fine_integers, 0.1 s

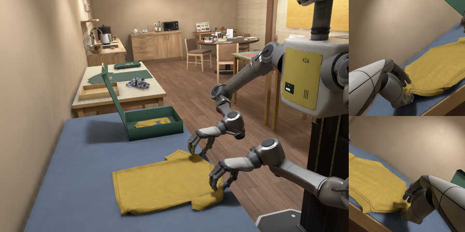R 523 -132 35, 50 3 -86, 86 4 50, 26, tips 15 30 134, 25 72 135, 7 72 135, -11 72 131. L 522 129 34, 50 -2 -87, -87 4 -50, 26, tips 15 -30 134, 25 -72 136, 6 -72 135, -11 -72 132. Base. Camera 833 927 649, -19 -91 -36, -97 22 -7
52308,-13188,3483,18800,19774,5368,2604,1511,2957,13413,2467,7182,13518,656,7181,13506,-1128,7210,13131,52175,12920,3392,-18857,19780,-5228,2599,1512,-2973,13427,2484,-7171,13558,626,-7212,13530,-1110,-7236,13159,0,0,0

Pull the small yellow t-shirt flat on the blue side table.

50921,-13213,3501,18802,19772,5365,2601,1544,2963,13416,2432,7203,13502,658,7172,13509,-1132,7229,13137,50788,12898,3511,-18863,19777,-5223,2632,1546,-2954,13480,2439,-7144,13522,653,-7277,13567,-1107,-7255,13165,-1,-10,-5
